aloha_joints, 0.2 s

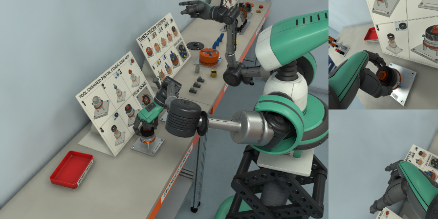R joints 62 17 -7 128 2 -96 105, 550 -223 469, 88 46 -8, 46 -89 -3, 72, tips 15 -12 123, 15 106 124, 6 44 75, -10 40 66, -21 39 60. L joints 118 37 -115 107 69 -92 122, 527 176 89, 1 0 -100, -59 -80 -1, 57, tips 14 -10 125, 24 -83 126, 6 -83 126, -10 -43 56, -22 -42 51. Torso joints 231. Base. Camera 16 1073 966, 35 -72 -60, -90 -43 0
[2.057, 0.642, -2.011, 1.862, 1.213, -1.614, 2.136, 0.60, 0.014, -0.010, 0.125, 0.024, -0.083, 0.126, 0.006, -0.083, 0.126, -0.010, -0.043, 0.056, -0.022, -0.042, 0.051, 1.083, 0.305, -0.125, 2.226, 0.030, -1.681, 1.826, 0.75, 0.015, -0.012, 0.123, 0.015, 0.106, 0.124, 0.006, 0.044, 0.075, -0.010, 0.040, 0.066, -0.021, 0.039, 0.060, 0.231, 0.000, 0.000, 0.000]

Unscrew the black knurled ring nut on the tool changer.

[2.089, 0.823, -2.042, 2.014, 1.056, -1.339, 1.725, 0.74, 0.015, -0.003, 0.124, 0.024, -0.089, 0.126, 0.006, -0.088, 0.126, -0.010, -0.042, 0.059, -0.021, -0.040, 0.055, 1.080, 0.305, -0.125, 2.225, 0.029, -1.679, 1.826, 0.74, 0.015, -0.012, 0.123, 0.015, 0.106, 0.124, 0.006, 0.044, 0.074, -0.010, 0.040, 0.067, -0.021, 0.039, 0.060, 0.231, 0.000, 0.000, 0.000]
